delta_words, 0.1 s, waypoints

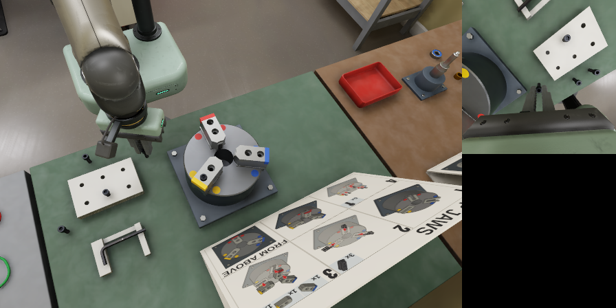R -141 549 276, 2 100 -4, -100 2 9, 11. Base. Camera 618, 8 89 44, 100 -9 0

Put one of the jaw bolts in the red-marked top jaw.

R right 14 up 49 away 7 tipnear 9 ccw 1 tipright 5 close 11 B500500500
